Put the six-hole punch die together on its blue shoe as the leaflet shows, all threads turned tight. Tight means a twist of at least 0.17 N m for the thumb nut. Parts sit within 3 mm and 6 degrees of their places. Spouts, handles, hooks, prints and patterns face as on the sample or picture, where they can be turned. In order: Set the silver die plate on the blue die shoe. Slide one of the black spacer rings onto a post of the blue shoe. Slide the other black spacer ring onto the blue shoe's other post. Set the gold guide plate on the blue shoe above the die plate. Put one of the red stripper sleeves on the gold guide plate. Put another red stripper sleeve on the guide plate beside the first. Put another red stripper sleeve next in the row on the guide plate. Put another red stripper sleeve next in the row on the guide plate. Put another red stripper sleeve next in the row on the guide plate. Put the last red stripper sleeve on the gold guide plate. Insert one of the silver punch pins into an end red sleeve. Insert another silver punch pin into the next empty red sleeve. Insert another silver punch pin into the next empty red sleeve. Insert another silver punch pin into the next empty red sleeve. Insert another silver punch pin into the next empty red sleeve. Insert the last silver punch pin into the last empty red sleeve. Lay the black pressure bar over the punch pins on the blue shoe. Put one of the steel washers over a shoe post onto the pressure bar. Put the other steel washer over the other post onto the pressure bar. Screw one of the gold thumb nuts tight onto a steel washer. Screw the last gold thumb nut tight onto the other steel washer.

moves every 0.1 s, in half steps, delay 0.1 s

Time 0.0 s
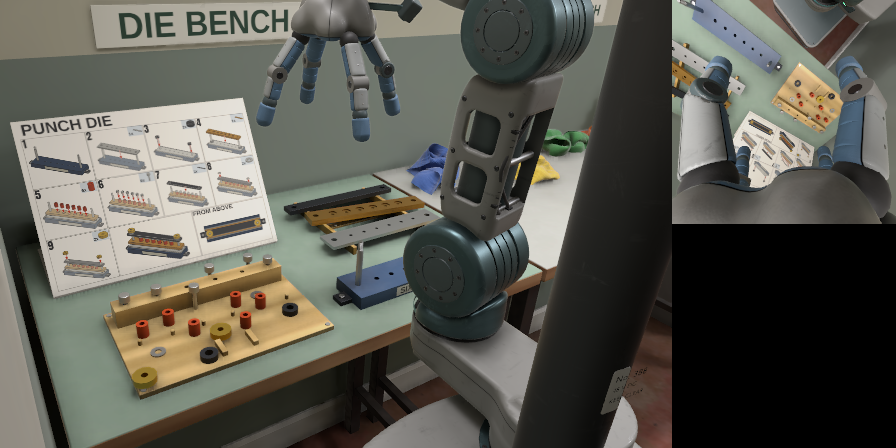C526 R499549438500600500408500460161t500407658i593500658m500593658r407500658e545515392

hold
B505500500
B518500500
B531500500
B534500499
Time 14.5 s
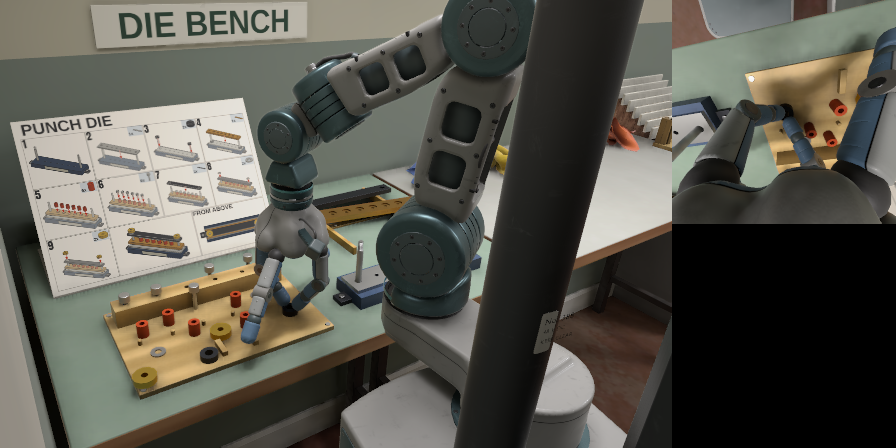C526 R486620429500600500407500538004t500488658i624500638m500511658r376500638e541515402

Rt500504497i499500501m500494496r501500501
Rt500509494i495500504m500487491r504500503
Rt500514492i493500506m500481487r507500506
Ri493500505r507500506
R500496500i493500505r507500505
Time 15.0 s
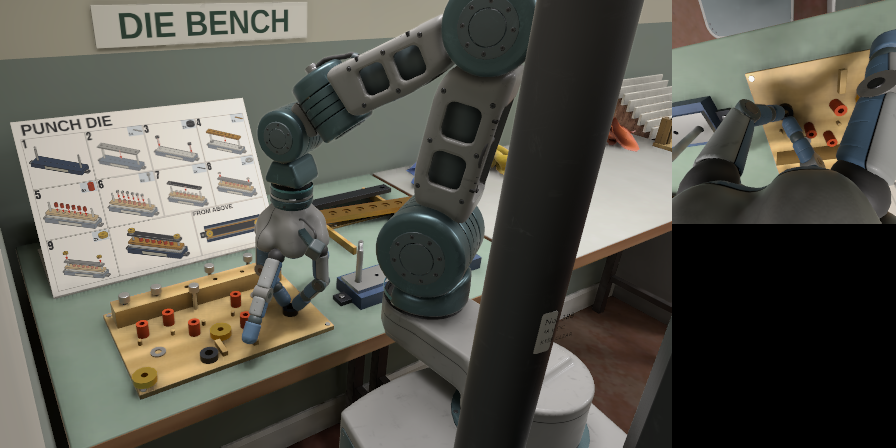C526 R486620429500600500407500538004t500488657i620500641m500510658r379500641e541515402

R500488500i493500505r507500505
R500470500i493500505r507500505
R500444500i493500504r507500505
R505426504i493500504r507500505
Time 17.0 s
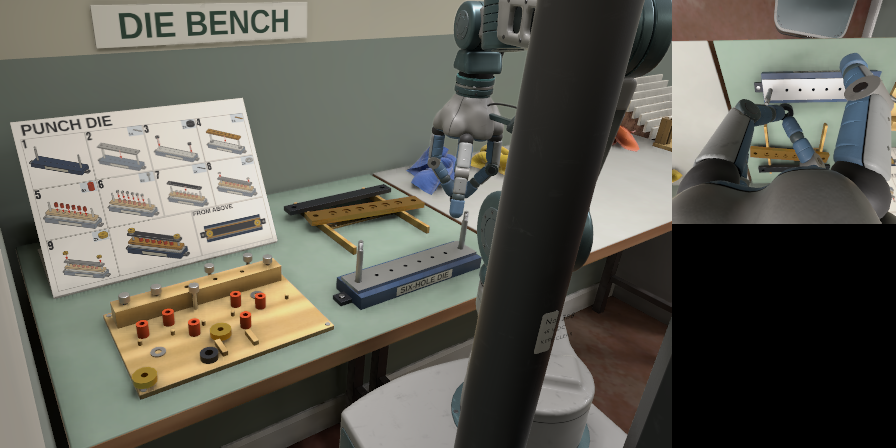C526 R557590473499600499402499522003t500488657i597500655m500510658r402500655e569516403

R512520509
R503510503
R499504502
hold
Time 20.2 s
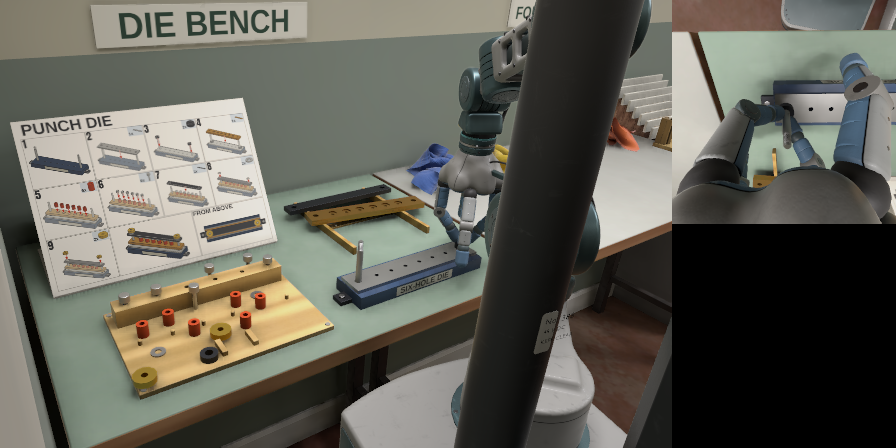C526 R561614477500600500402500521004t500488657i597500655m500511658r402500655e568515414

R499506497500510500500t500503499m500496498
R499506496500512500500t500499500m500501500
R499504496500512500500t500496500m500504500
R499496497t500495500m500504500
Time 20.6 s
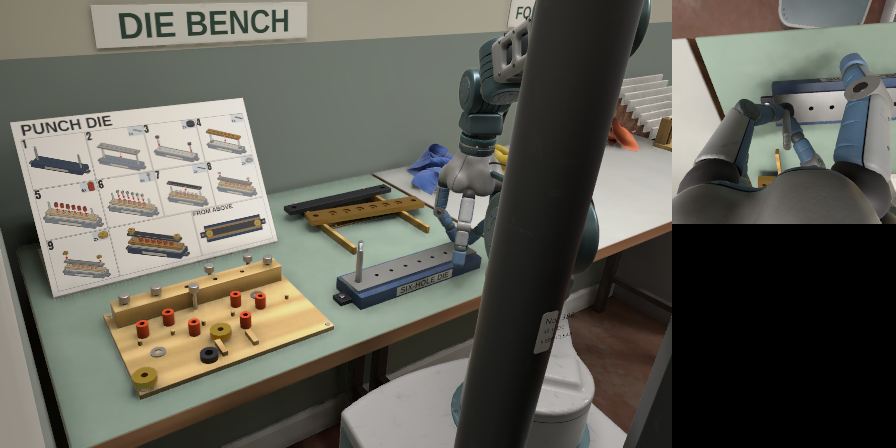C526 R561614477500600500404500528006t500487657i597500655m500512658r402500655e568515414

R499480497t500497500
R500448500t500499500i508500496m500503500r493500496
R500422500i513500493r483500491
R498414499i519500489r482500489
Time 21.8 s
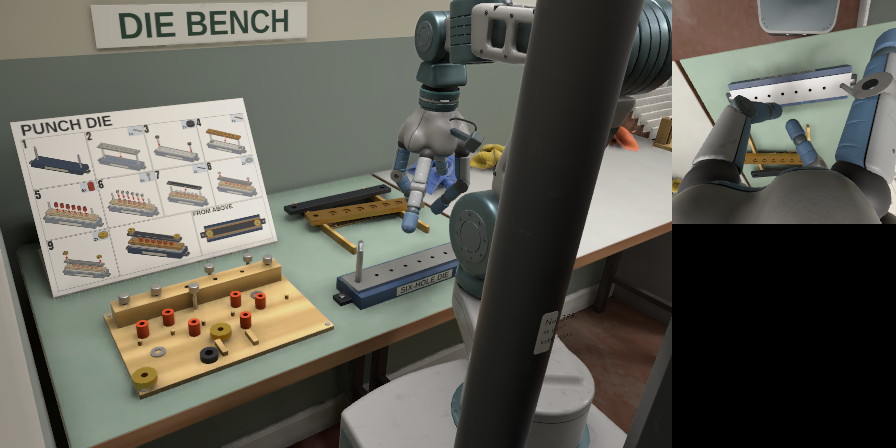C526 R537592458501600501407500536014t500483657i624500638m500517658r377500639e567519394

R394514418497508501500
R394516418499506502500
R394518418499506502500
R393520420499508502500
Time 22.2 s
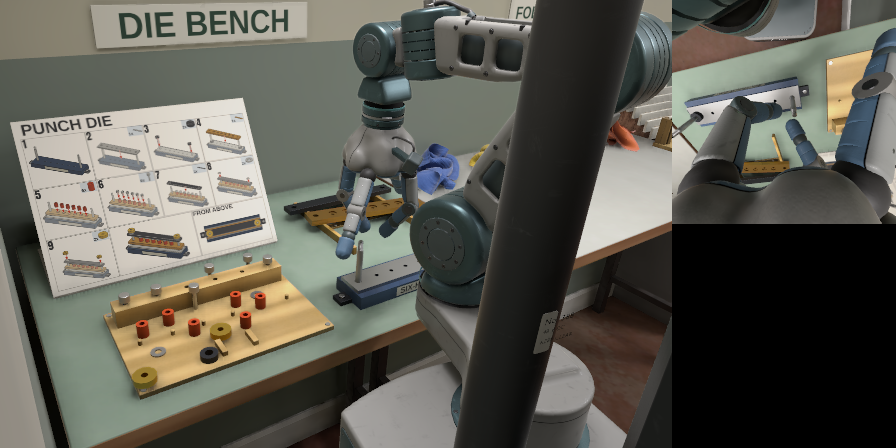C526 R515595442500600501409500541014t500483657i624500638m500517658r376500638e566522391

R393522420497508501500
R393524420497508501500
R394528418499508502500
R395530419499508502500
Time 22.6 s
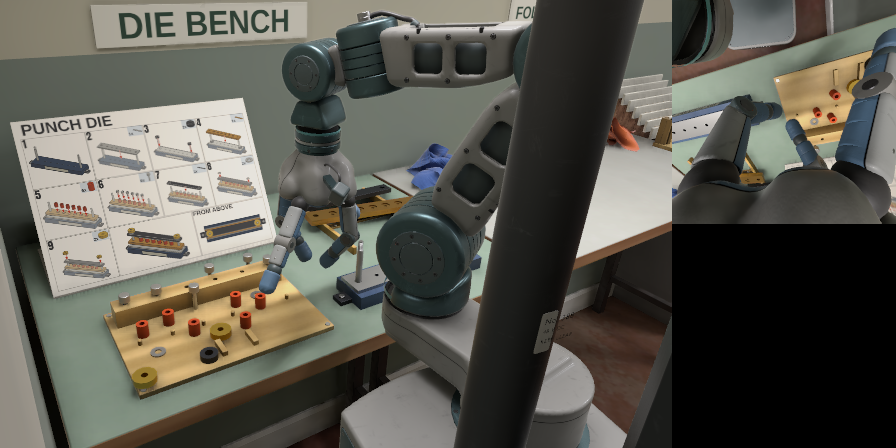C526 R493600425501600500411501546015t500483657i624500638m500517658r376500638e558521394

R395532421499506502500
R396536424499506502500
R402542426499506504500
R422546439499506504500
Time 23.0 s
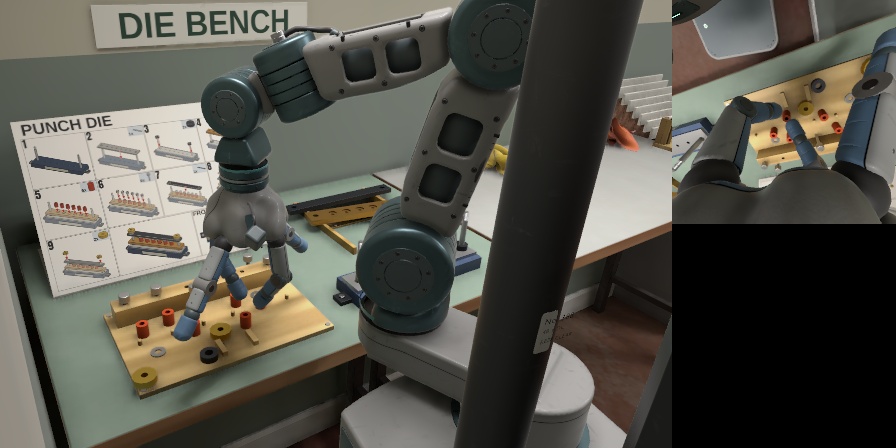C526 R471607409501600501414501551015t500483657i624500638m500517658r376500638e539517395

R445548458
R472550479499502502500
R489548494
R497532501
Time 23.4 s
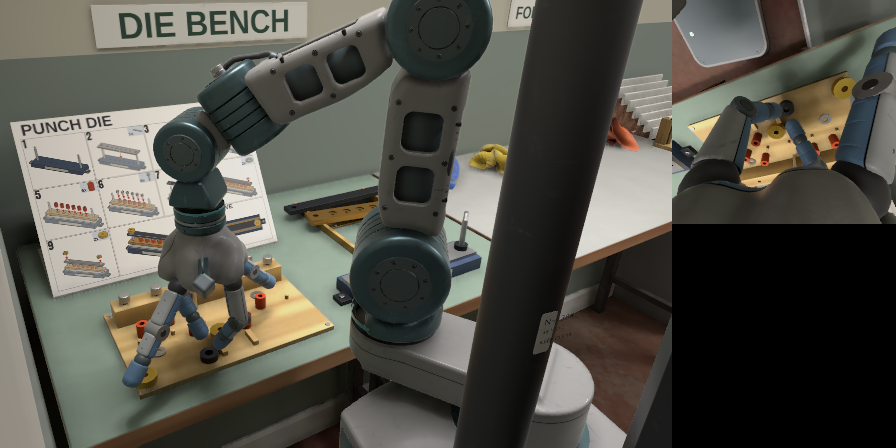C526 R462617401501600500415501553015t500483657i624500638m500517658r376500638e524515393

R499516502
hold
hold
hold
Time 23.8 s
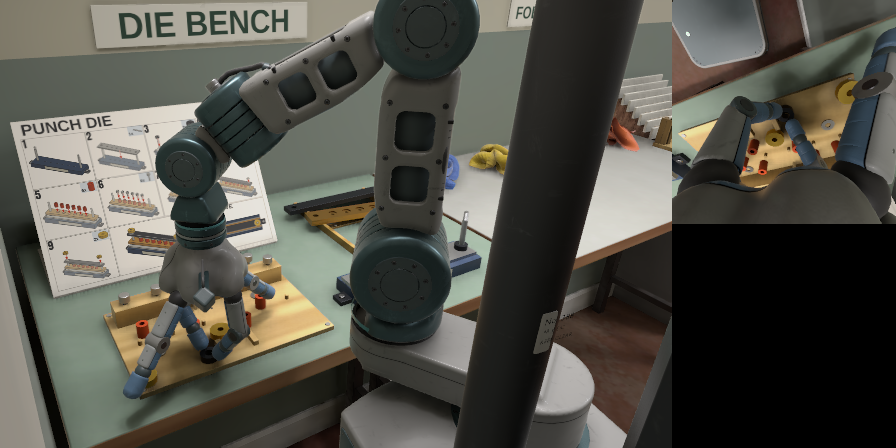C526 R461620401500600500415500553014t500483657i624500638m500517658r376500638e521515394

Rt500504501m500495500
hold
Rt500505500m500495500
Rt500507499m500494499
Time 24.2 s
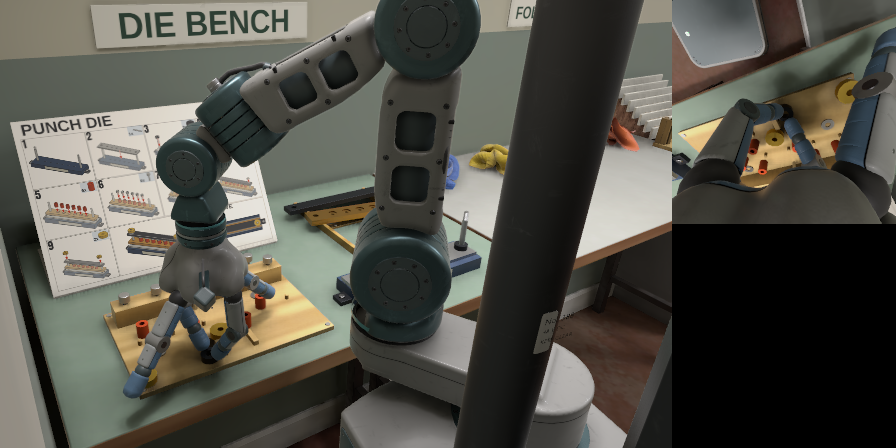C526 R461620401500600500415500553009t500486658i624500638m500514658r376500638e521515394

Rt500507499m500494499
R500504500t500502499m500498499
Rt500506496i499500501m500490494r501500501
Rt500511493i495500504m500483490r505500504
Rt500514492i493500506m500479487r507500506
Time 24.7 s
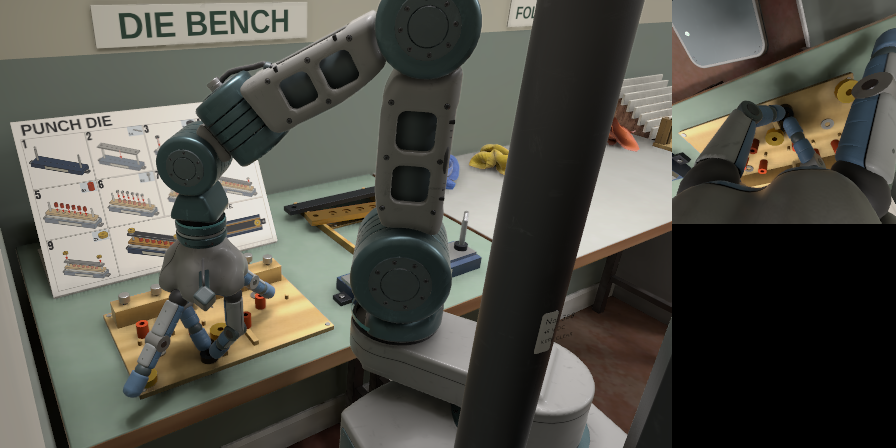C526 R461620401500600500415500553005t500489658i623500639m500512658r377500639e521515394

Ri493500506r507500506
R500498500t500514492i493500505r507500505
R500490500i493500505r507500505
R504474501i493500505r507500505
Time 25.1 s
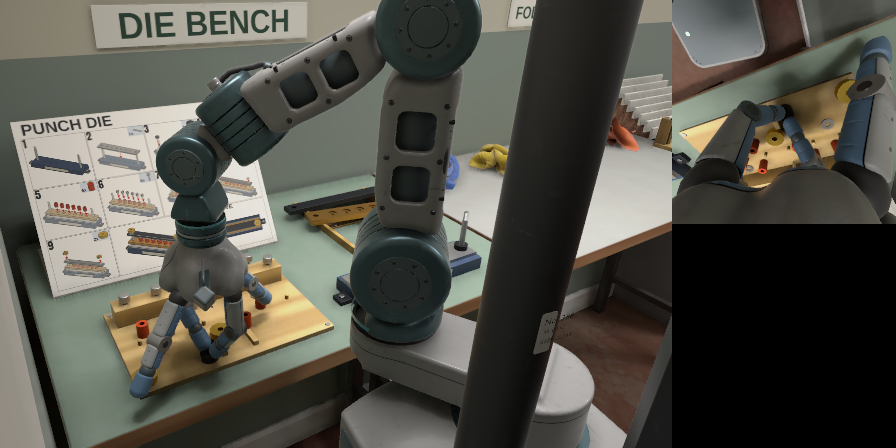C526 R461619401500600500415500553004t500489658i614500646m500512658r385500646e521515394

R511458506500498500500i493500505r507500505
R524448522500496500500i493500505r507500505
R548446543500490500500
R571448562500486500500i498500501r502500501
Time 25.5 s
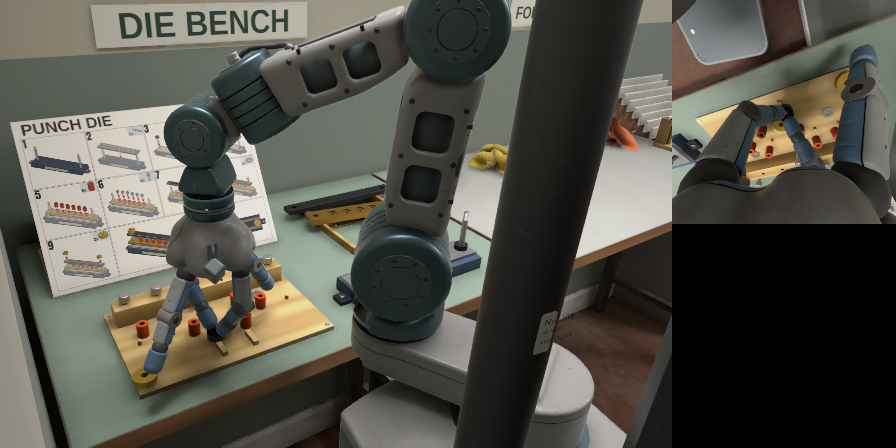C526 R465610404500600500414500551004t500489658i606500652m500512658r394500652e528515394

R588450573499484497500i502500498r499500499
R594454579499482497500
R598456583501480498500i498500501r502500501
R599460583501480498500i494500503r504500502
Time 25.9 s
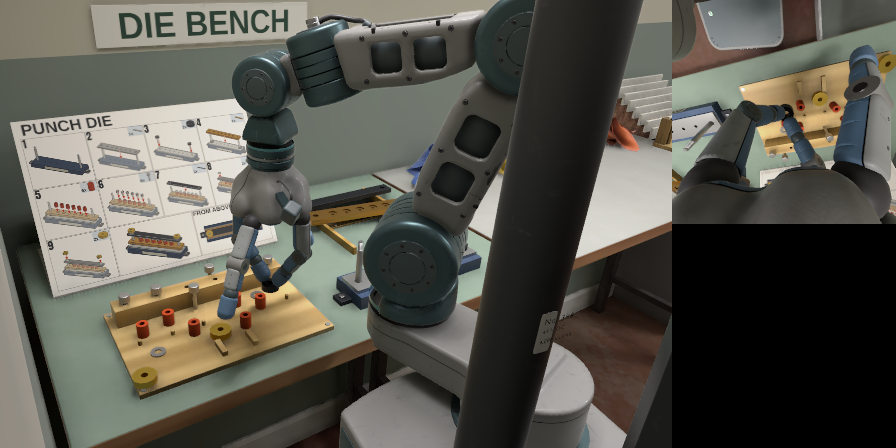C526 R483600420499600500408500540004t500489658i607500651m500512658r394500652e547518395

R598464583501482498500
R596470582501482498500
R593476579501482498500i495500502r503500502
R576488566501486498500
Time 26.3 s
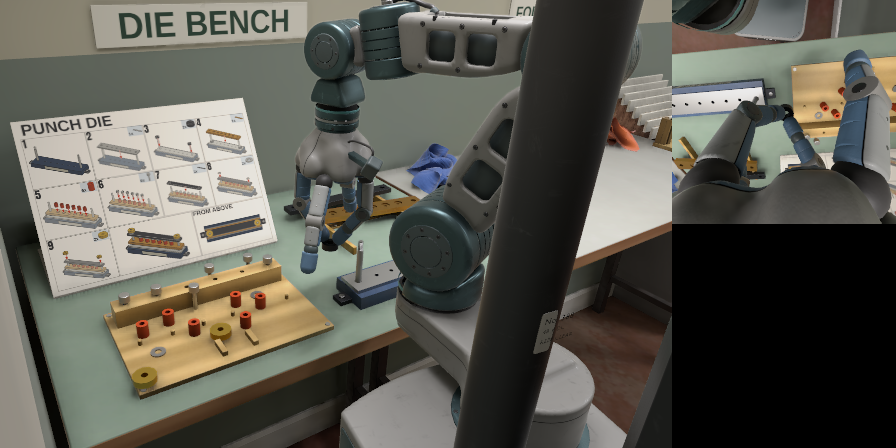C526 R503593437499600500404499527004t500489658i601500654m500512658r398500654e560521394

R552504545501490498500
R527512525r500500499
R511512510501498498500
R503508503
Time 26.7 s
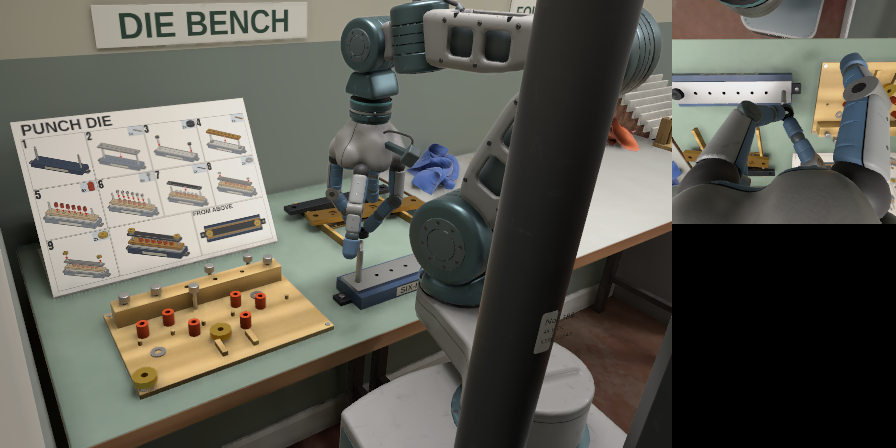C526 R513593445500600500402500521004t500489658i598500655m500512658r400500655e564520394

R500504500r503500501
hold
hold
R497504501
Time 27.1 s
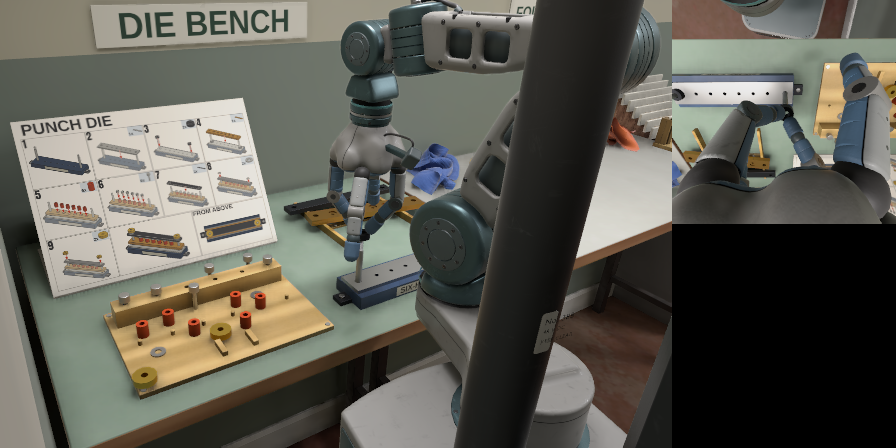C526 R513594445500600500402500521004t500489658i597500655m500512658r402500655e564520394

R497508501
R499512502
R500512500
R500518500
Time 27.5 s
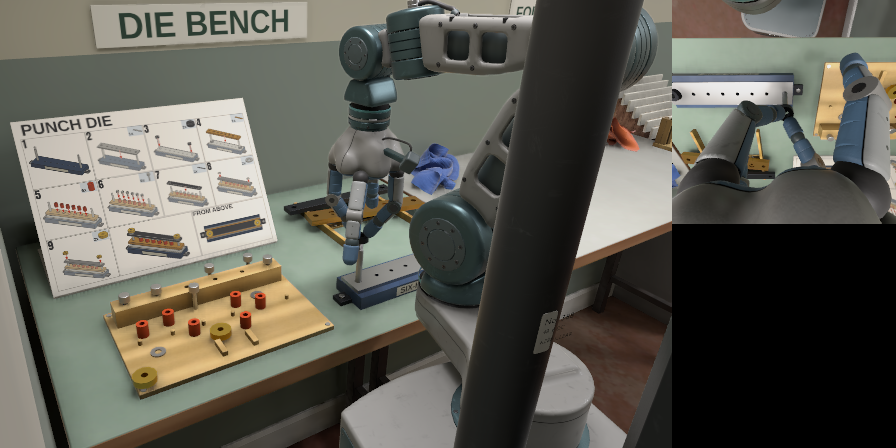C526 R513596445500600500402500521004t500489658i597500655m500512658r402500655e563520395

R500524500
R502532501
R502538501
R500550500
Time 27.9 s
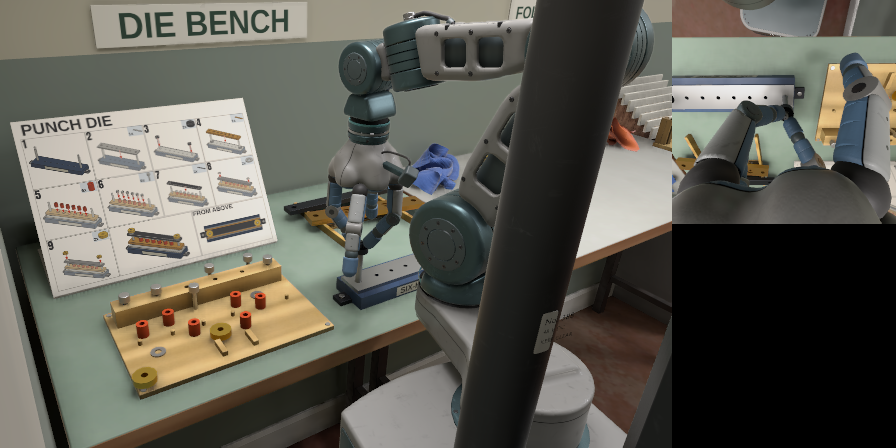C526 R513602445500600500402500521004t500489658i597500655m500512658r402500655e562520396

R500558500
R501554498e498490529
R499542497e511490540
R499530496e511492534
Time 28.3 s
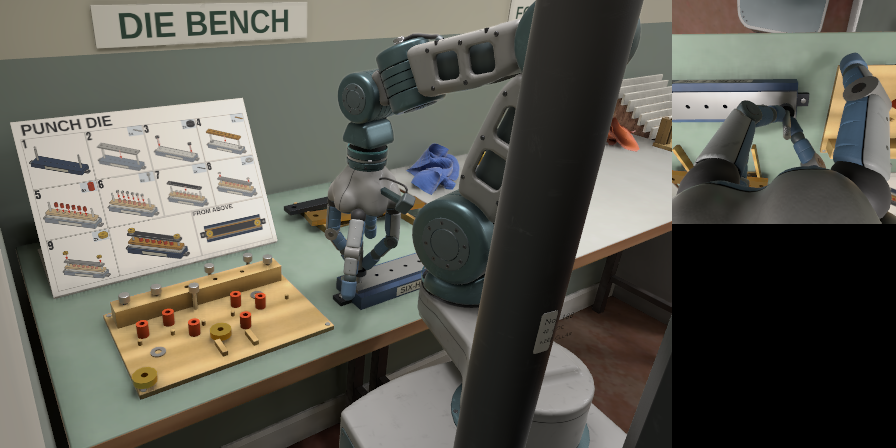C526 R513612446500600500402500521003t500489657i597500655m500512658r402500655e560518399

R499520496e507494522
R499512496
hold
hold
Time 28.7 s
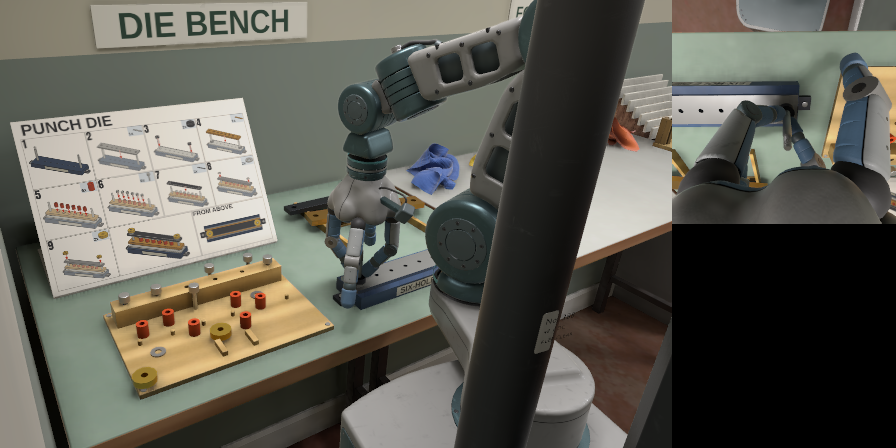C526 R513614446500600500402500521003t500489657i597500655m500512658r402500655e562517404

hold
Rt500509495m500484491
Rt500487505i499500501m500507503r502500501
Rt500456508i497500501m500541507r503500501
Rt500427503i497500502m500566505r504500502
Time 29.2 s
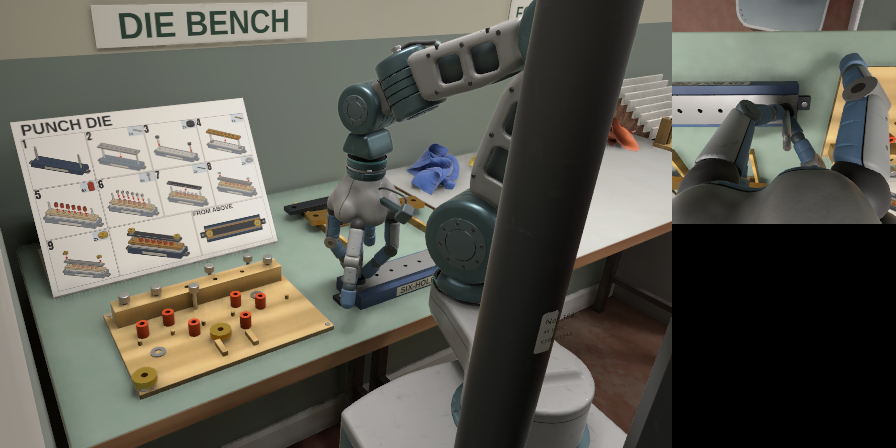C526 R513615445500600500402500521012t500483660i597500656m500514658r403500656e562517404

Rt500437496i497500501m500565499
Rt500466494m500545494
Rt500484494m500526493
hold
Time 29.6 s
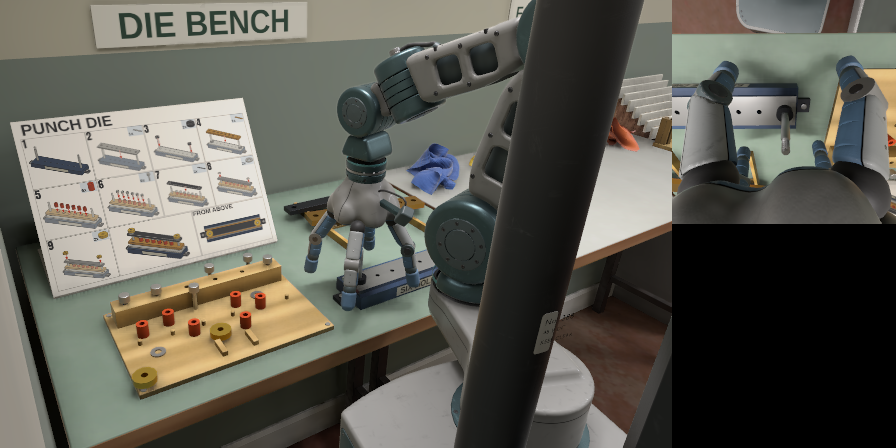C526 R513615445500600500402500521153t500413660i594500657m500584661r406500657e562517404

hold
R500492500t500511500i488500500m500491499r512500500
R500478500t500512500i487500500e515502501
R500454500t500511500i488500500m500490500r511500500e528504500
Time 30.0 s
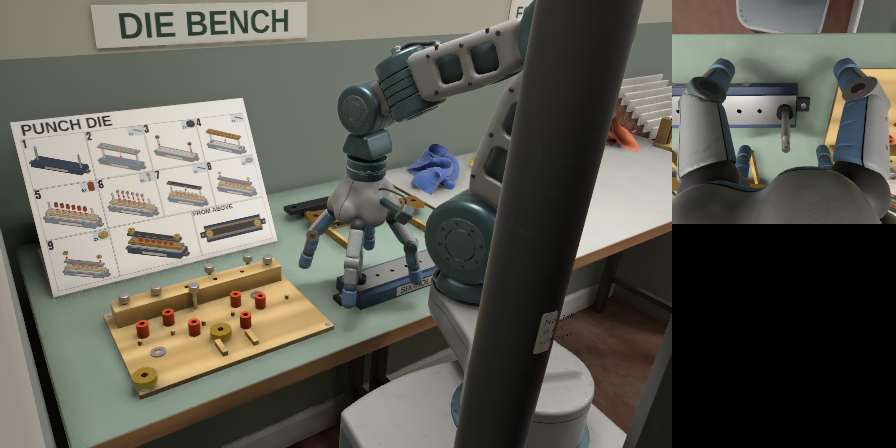C526 R513614445500600500402500521154t500414658i587500658m500587658r413500658e562517404

R501432504t500510499i489500499m500490499r510500499e528504493
R502430518t500511500i489500500m500490500r511500500
R503442539500502500500t500511500i488500500m500490500r511500500
R507462575500504500500t500512500i488500500m500489500r512500500
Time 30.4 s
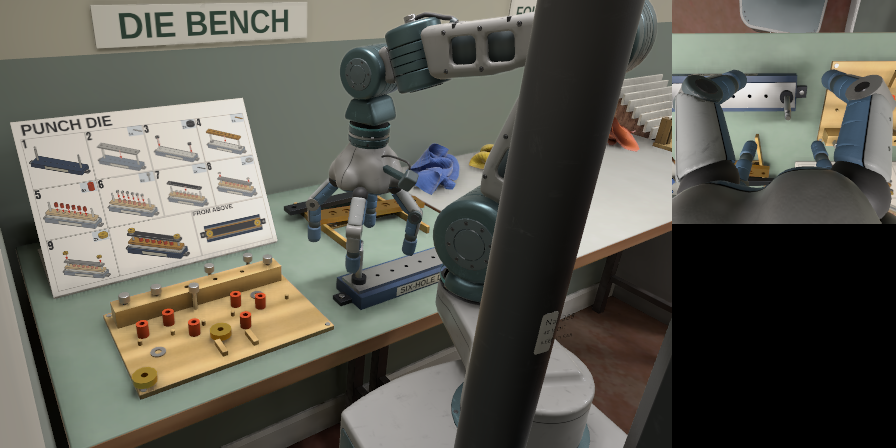C526 R513601447500600500402500521128t500428658i573500657m500575658r426500658e567517403

R509476603500506500500t500511500i488500500m500489500r511500500
R511494621501508498500t500511500i488500500m500489500r511500500
R513506628501508498500t500512500i488500500m500489500r511500500
R511518632502508501500t500512500i488500500m500489500r512500500
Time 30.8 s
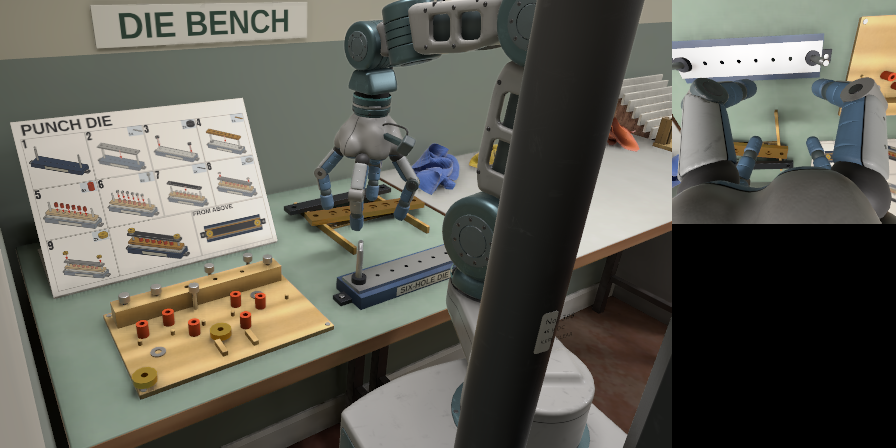C526 R515597469500600499403501526101t500442658i558500658m500562658r440500658e559515412

R513524633502508501500t500505500i495500500m500489500r512500500
R512530630502508501500t500504500i495500500m500495500r505500500
R511536626502508501500i496500500m500495500r504500500
R510542619504508501500t500503499m500497499r503500499
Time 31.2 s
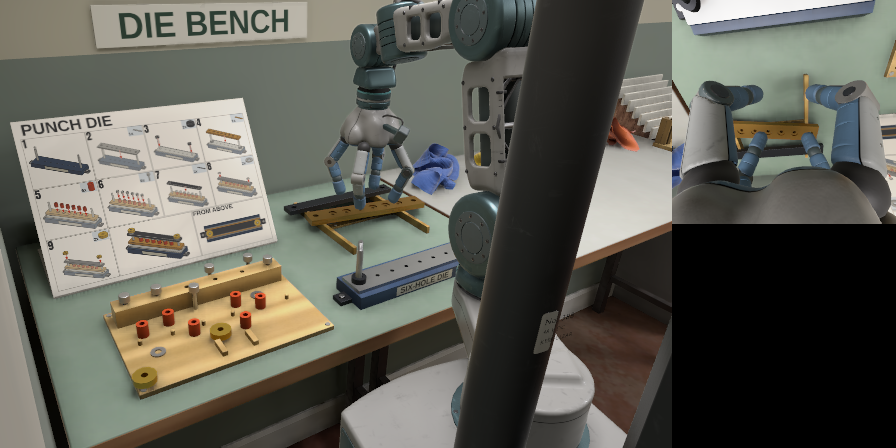C526 R518602496500600498405501531081t500451658i550500658m500552658r451500658e549517432

R510544606504506499500t500507498i490500498m500489498r511500498
R506542577504504499500t500501500i499500500m500497500r501500500
R502536548
R501524522502502501500t500497501
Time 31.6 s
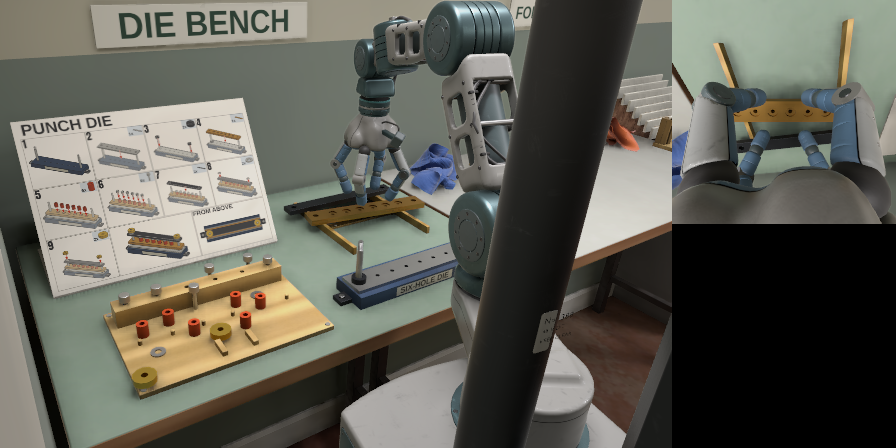C526 R520611515500600499406500535071t500455657i544500657m500545657r456500657e545526450

R499512508
R497506501m500501500
R498502499
hold
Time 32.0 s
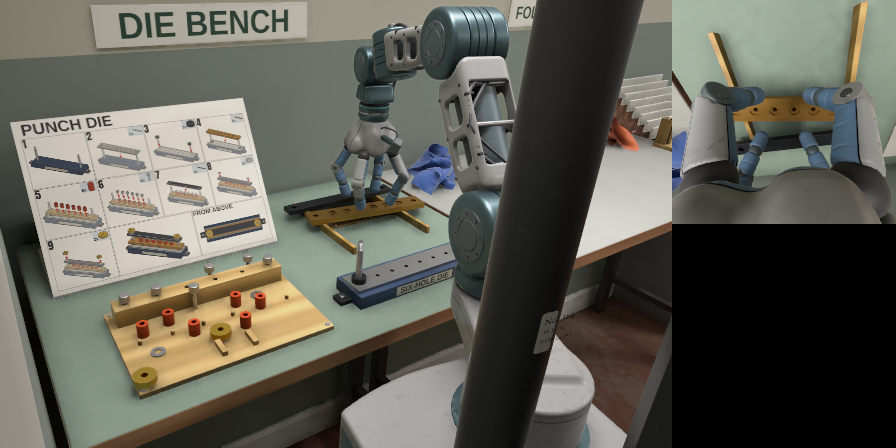C526 R520613517500600500406500535074t500453657i546500658m500547658r453500658e544528453

hold
R500508500
R499518502
R499530502
R499538502
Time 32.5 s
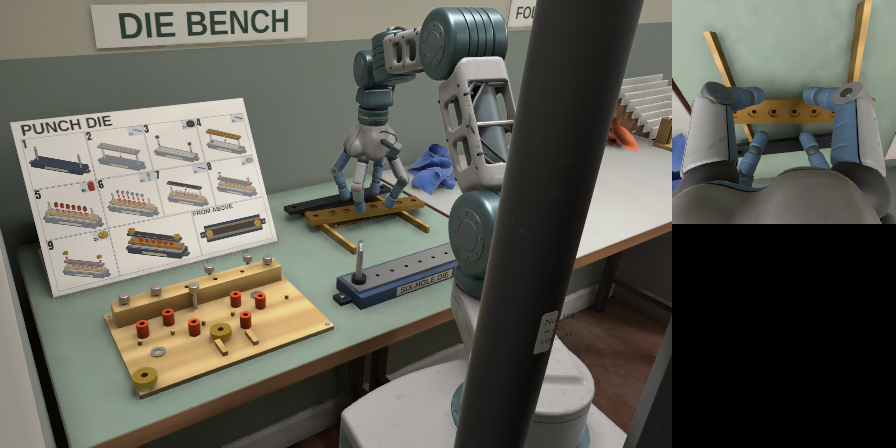C526 R519616517500600500406500535075t500453657i546500658m500547658r453500658e544528453

R500530500
R500516500
hold
hold
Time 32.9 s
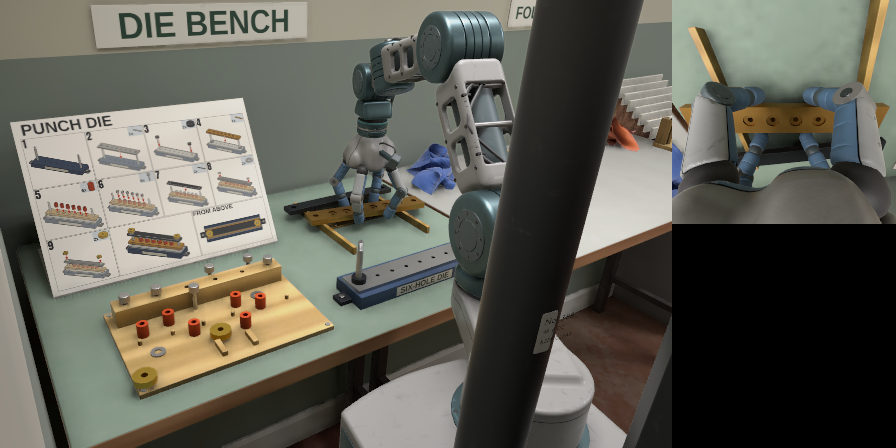C526 R519621517500600500406500535075t500453657i546500658m500547658r453500658e543529455

hold
Rt500505500i495500500m500495500r505500500
hold
Rt500505500i495500500m500495500r505500500
Rt500505500i495500500m500494500r505500500
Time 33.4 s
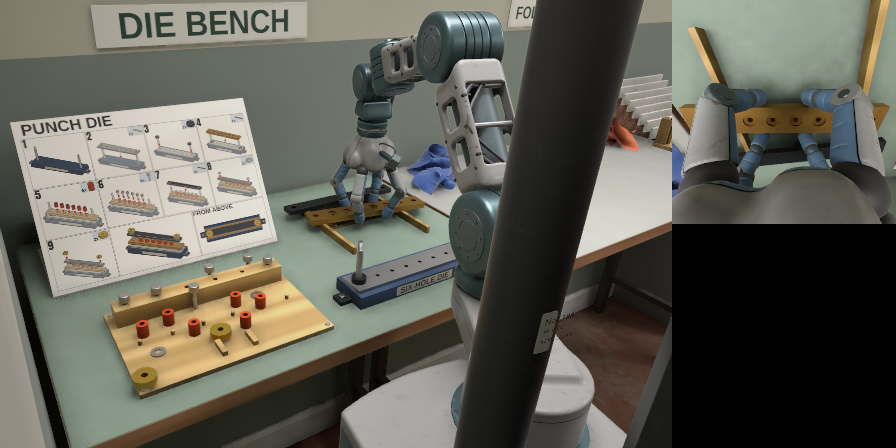C526 R519621517500600500406500535067t500458657i543500658m500543658r457500658e543529455

Rt500505500i495500500m500495500r505500500
Rt500500499i499500500m500498500r501500500
Rt500507497i488500496m500488496r512500496
Rt500515495i477500492m500477492r523500492
Rt500521493i468500487m500469487r532500487
hold
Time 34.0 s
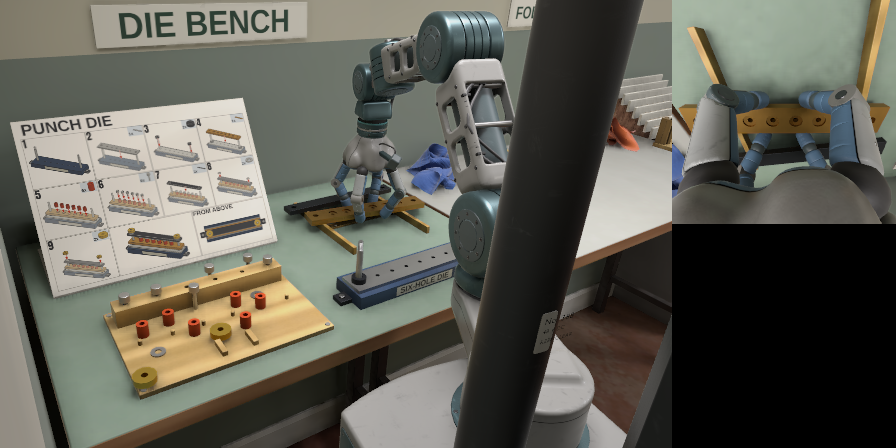C526 R519621517500600500406500535058t500462656i539500657m500538657r461500657e543529455

R500494500
R500484500
R502468490
R508450473502498501500
R514442450500496500500
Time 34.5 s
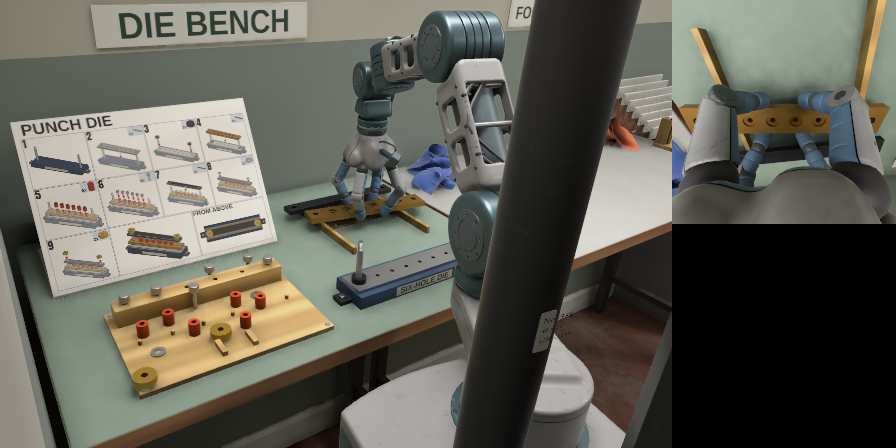C526 R519619517500600500406500535057t500462656i538500657m500538657r462500657e543528453

R522438429500494500500
R527442416500494500500
R529446408500494500500
R530454407498494499500
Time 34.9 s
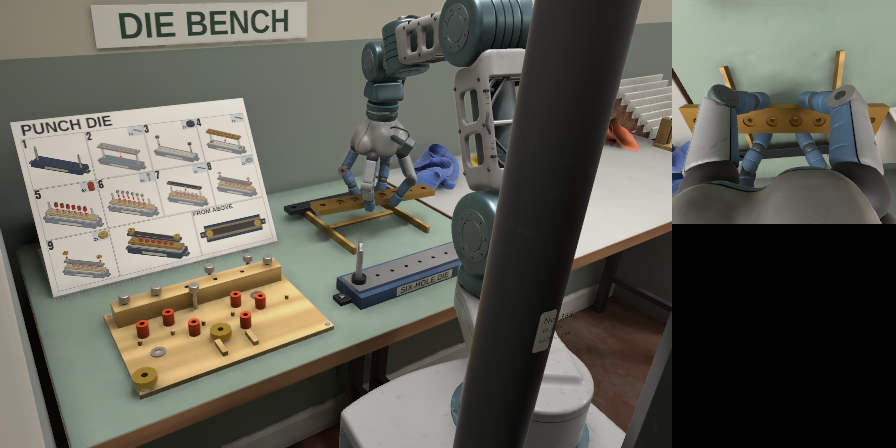C526 R523608504500600501405500532057t500462656i538500657m500538657r462500657e549520440

R528458406498492499500
R528460406498492499500
R528462406498492499500e553492415
R529466404498494499500
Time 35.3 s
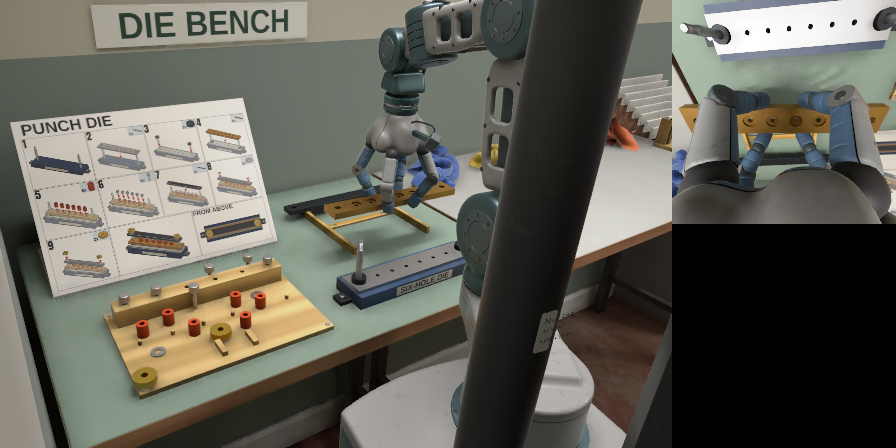C526 R529600484500600501404500527057t500462656i538500657m500538657r462500657e558515421

R531470403497494501500
R527482414497494501500
R519496437498494499500
R511506464
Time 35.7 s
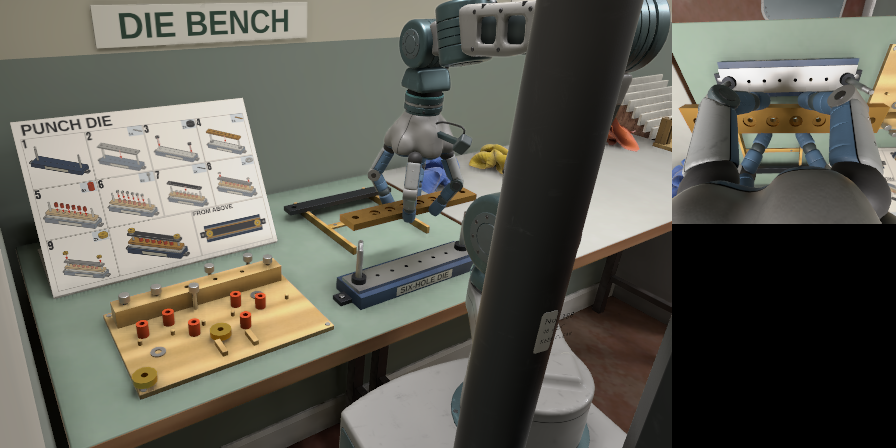C526 R535595465500600501403500523057t500462656i538500657m500538657r462500657e570516403

R504506484
R499502496
hold
hold
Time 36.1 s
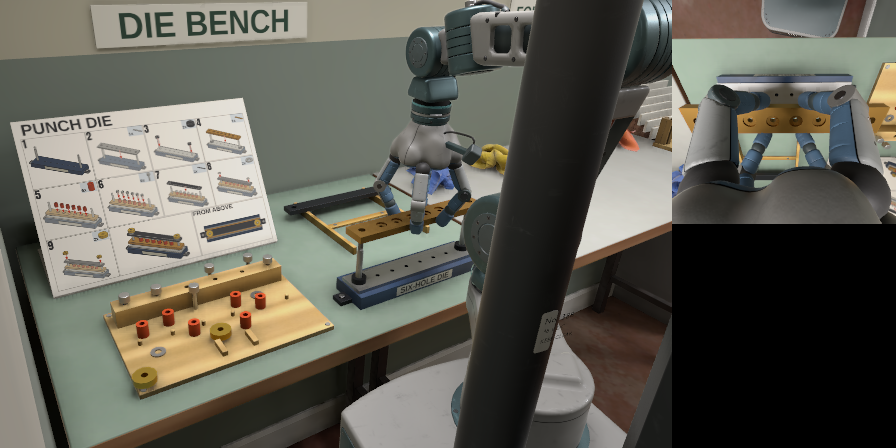C526 R537597460500600500402500521057t500462656i538500657m500538657r462500657e572517399

hold
R500500500497500501500
R502506501
R502508501
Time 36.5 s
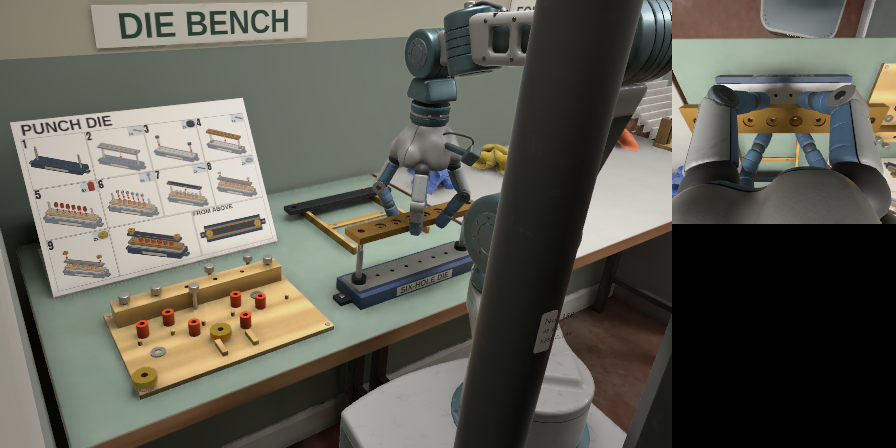C526 R537598460500600499402500521057t500462656i538500657m500538657r462500657e572517400

R501508498
R501512498
R500518500
R500524500
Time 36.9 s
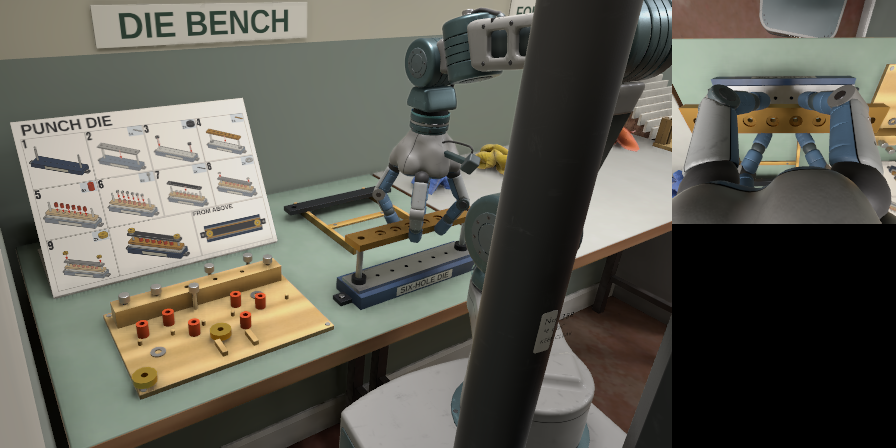C526 R537602460500600499402500521057t500462656i538500657m500538657r462500657e571517401

R500532500
R500542500
R501548498
R501536498
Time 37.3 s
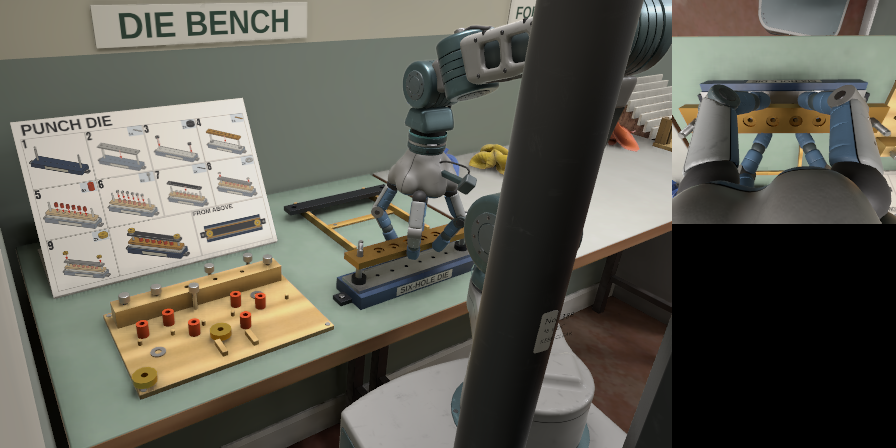C526 R537611460500600499402500521057t500462656i538500657m500538657r462500657e570516403

R501520498e502498513
R500506500e509498512
R500502500e508500507
R500498500e506500502
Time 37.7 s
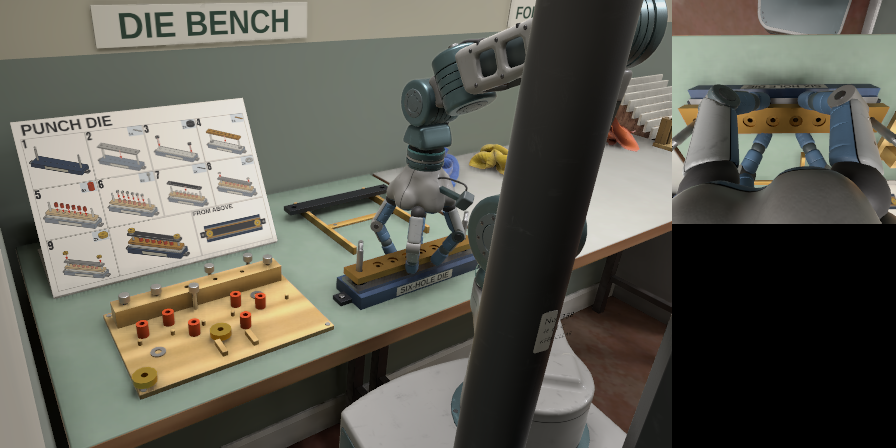C526 R537616460500600499402500521057t500462656i538500657m500538657r462500657e569515407

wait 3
R500502500500500500500t500515495i476500491m500476491r524500491
Rt500508499i486500497m500481495r514500497
Rt500485506i524500506m500508505r479500506
R501502498t500461505i561500497m500532505r442500499
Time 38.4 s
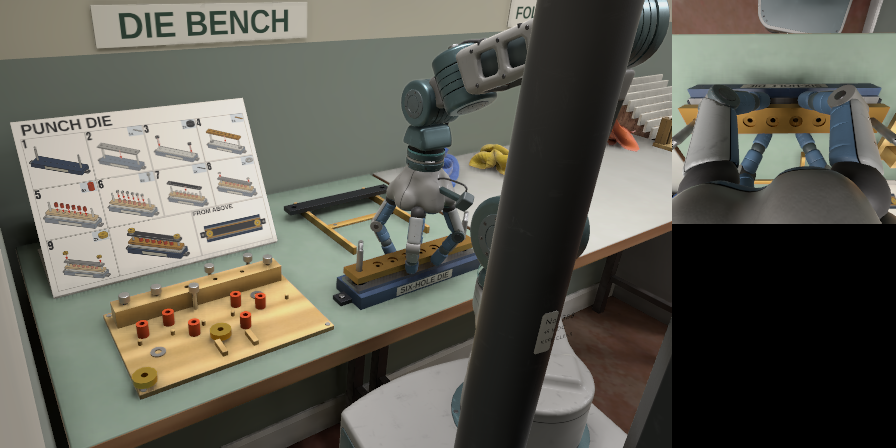C526 R537616460500600499402500521057t500462657i538500657m500538657r462500657e570515407

R501504498t500452500i575500485m500548501r425500486
Rt500463495m500545496r442500481
Rt500481495i528500485
Rt500492498i513500491m500513496r486500490
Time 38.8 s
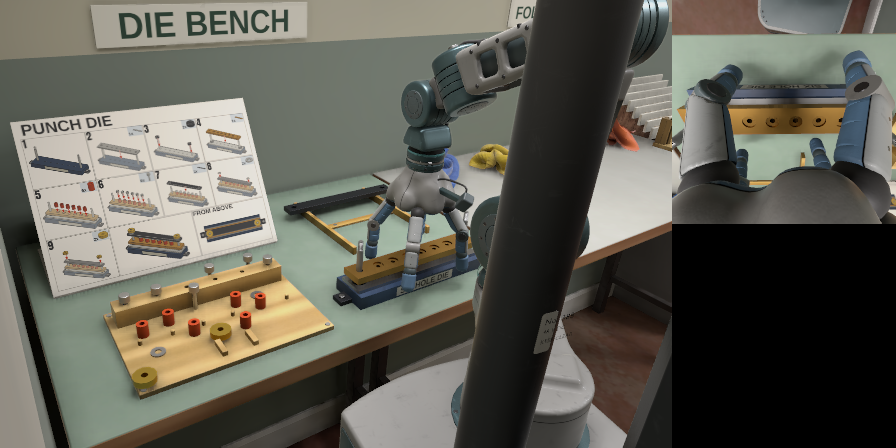C526 R537616460500600499402500521147t500414660i607500650m500580661r394500651e570515407

Ri509500493r490500491
R500498500t500505500i507500494m500496499
R500490500t500512500i505500496m500488500
R496478499t500511500m500488500
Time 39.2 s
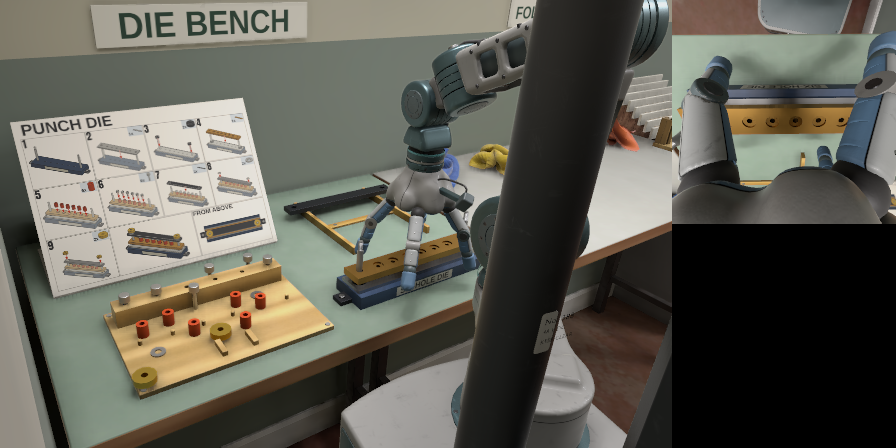C526 R537616460500600499402500521161t500408658i621500640m500591658r378500639e570515407

R480468491500502500500t500511500m500489500r499500500
R458462480500504500500t500511500m500489500
R423462465500508500500t500511500m500489500
R394464453500512500500t500510500m500489500
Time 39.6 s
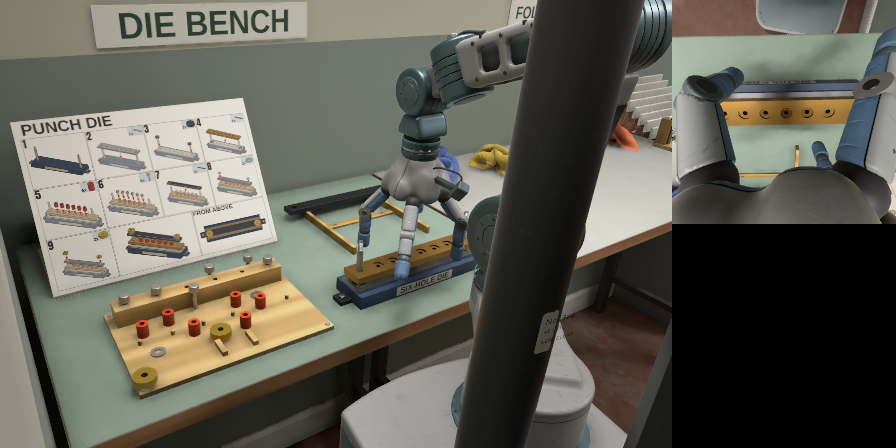C526 R533610458500600499403500523133t500424658i624500638m500576658r376500638e571516404

R378470444500514500500t500510500m500489500
R373476441500516500500t500511500m500489500
R373480441500516500500t500511500m500489500
R371484440499514502500t500511500m500489500
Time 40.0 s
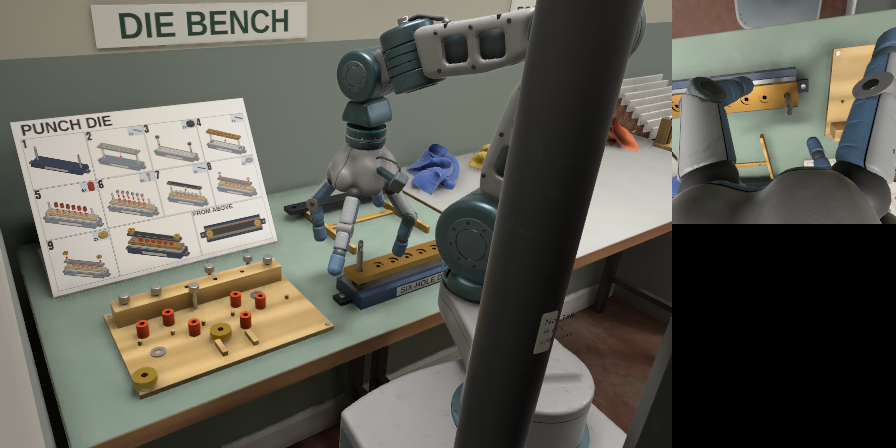C526 R509603447500600500405500532106t500438658i624500638m500563658r376500638e564516406

R375492441499514502500t500512500m500488500
R381500446499514502500t500512500m500488500
R408510460499512502500t500513499m500488499
R439518474t500513499m500487499
